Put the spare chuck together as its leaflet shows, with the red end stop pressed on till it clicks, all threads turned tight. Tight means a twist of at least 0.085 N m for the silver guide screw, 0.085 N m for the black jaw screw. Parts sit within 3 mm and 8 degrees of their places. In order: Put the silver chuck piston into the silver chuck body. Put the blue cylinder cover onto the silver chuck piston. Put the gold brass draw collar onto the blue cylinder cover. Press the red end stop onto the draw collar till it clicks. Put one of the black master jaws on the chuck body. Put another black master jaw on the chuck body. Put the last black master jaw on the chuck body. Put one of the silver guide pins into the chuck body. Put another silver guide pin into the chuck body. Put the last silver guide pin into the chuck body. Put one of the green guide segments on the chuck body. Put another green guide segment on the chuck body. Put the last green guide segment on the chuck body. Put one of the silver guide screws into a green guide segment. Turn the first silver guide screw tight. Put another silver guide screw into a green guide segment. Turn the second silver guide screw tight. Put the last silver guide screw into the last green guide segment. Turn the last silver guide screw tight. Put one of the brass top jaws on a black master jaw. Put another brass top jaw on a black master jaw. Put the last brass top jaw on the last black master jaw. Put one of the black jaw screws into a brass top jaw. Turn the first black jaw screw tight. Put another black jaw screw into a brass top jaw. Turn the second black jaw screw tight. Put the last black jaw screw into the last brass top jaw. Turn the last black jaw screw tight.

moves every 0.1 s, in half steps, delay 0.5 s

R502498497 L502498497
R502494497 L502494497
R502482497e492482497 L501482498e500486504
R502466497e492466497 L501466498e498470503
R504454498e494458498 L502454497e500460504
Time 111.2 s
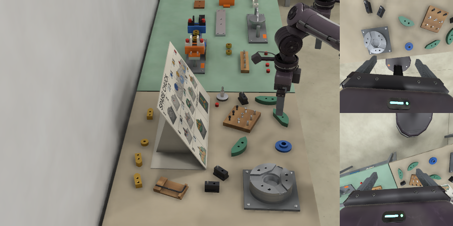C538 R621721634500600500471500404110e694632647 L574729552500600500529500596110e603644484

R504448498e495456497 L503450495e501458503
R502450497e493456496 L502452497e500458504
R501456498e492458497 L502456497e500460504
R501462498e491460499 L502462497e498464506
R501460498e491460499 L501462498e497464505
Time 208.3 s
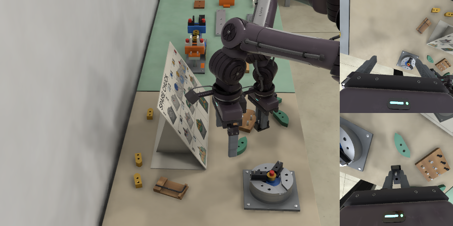C538 R564767571500600500450500587018e576667637 L525704482500600500483500599110e581620435

R513490413500440500500e449480398
R512492415500440500500e464490396
R513492413498440499500e473480397
R512496415498442499500e480472397
R510498421499444502500
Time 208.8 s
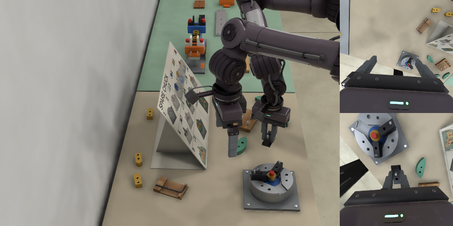C538 R566763545500600500407500538018e552667609 L525704482500600500483500599110e581620435

R510508435499454502500
R509520453500466500500
R504528472500478500500
R503530488497490501500
R502522497
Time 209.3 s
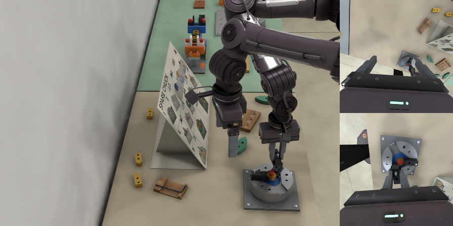C538 R568762521500600500402500481018e544662580 L525704482500600500483500599110e581620435

R502514501500500500500
hold
R503500502
R502498501
hold
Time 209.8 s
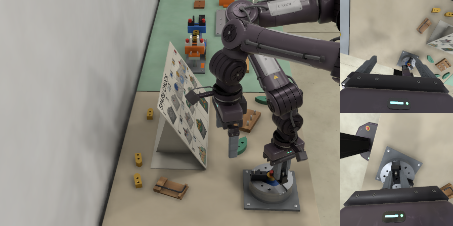C538 R570769511500600500409500458018e545666572 L525704482500600500483500599110e581620435

hold
hold
hold
R502498504
hold
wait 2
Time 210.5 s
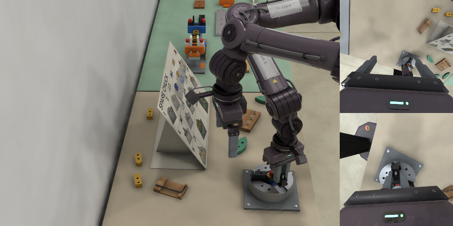C538 R569770511500600500409500458018e545667571 L525704482500600500483500599110e581620435

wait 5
R502500501
R501504498
R501506498500498500500
R503508499
R503508499
R502508501
R502508501
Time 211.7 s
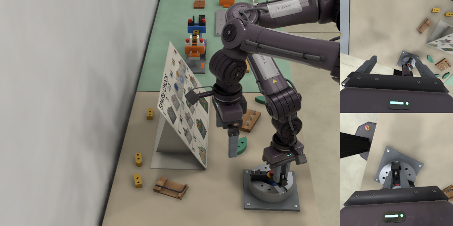C538 R569771511500600500409500458018e545667571 L525704482500600500483500599110e581620435

R503508502
R503508502
R501506503
R501506503
R502504501
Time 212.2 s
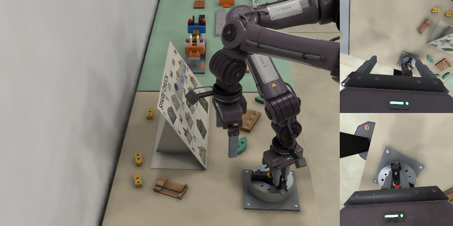C538 R569774511500600500410500457018e545669570 L525704482500600500483500599110e581620435

R502504501
R502504501
R502502501
R502500501
hold
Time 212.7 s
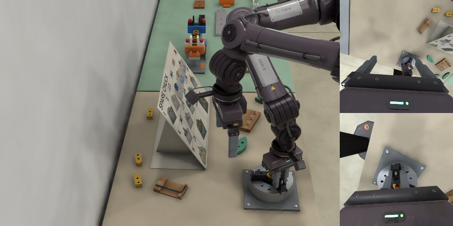C538 R569776511500600500410500457018e545670570 L525704482500600500483500599110e581620435

hold
R502500501499500502510
hold
R502500501500500500500
hold
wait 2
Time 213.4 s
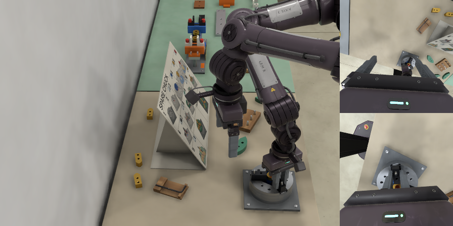C538 R569777511500600500410500457018e545671570 L525704482500600500483500599110e581620435

R502496501
R502490501
R502482501
R502472501
R502462504
R502458511500502500500
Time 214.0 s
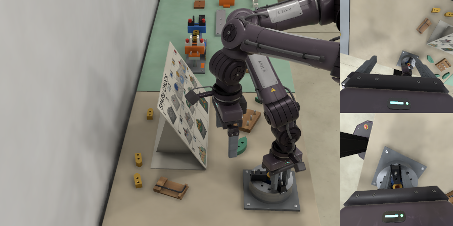C538 R569778511500600500410500457028e545671570 L525704482500600500483500599110e581620435

R501462524500508500495
R500474545500514500500
R499488568500518500500
R498500589500522500500
R495506601500526500500
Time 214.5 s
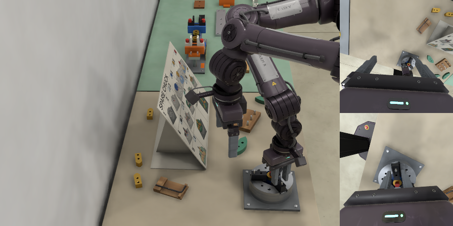C538 R569770512500600500410500457028e545666573 L525704482500600500483500599110e581620435

R495508604500528500500
R495510604500530500500
R495510604502530501500e543488608
R498510603502528501500e560498610
R498510603500528500500e583508615
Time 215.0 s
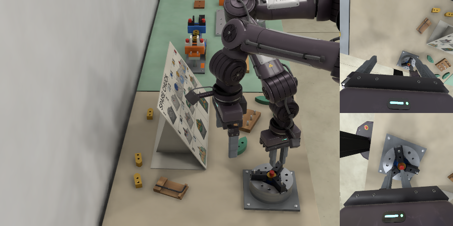C538 R569766526500600500404500471023e545664588 L525704482500600500483500599110e581620435

R496510602500528500500e597510612
R495508604500528500500e608506595
R497510605501528498500
R495510604500528500500
R496508602502528501500
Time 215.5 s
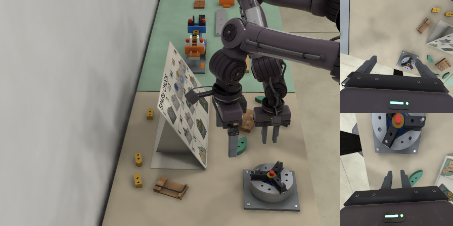C538 R567769558499600500400499501023e563663626 L525704482500600500483500599110e581620435

R496508602502530501500
R497510598500528500500
R496514592500526500500
R495518578502522501500
R498520556502516501500
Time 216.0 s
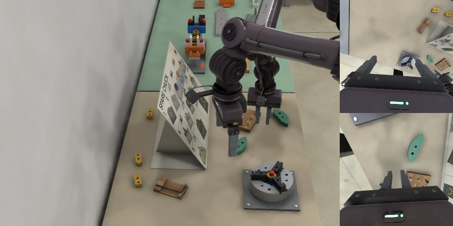C538 R566772588500600499404500528023e594662647 L525704482500600500483500599110e581620435

R500520533500510500500
R500516514
R502510504
hold
hold
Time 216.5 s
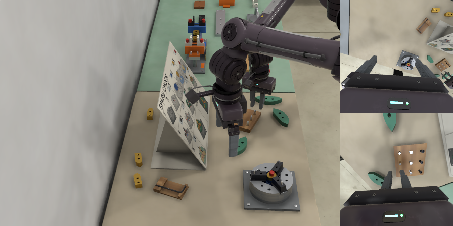C538 R565776613500600500414500550023e611660651 L525704482500600500483500599110e581620435

hold
hold
hold
R500498496
hold
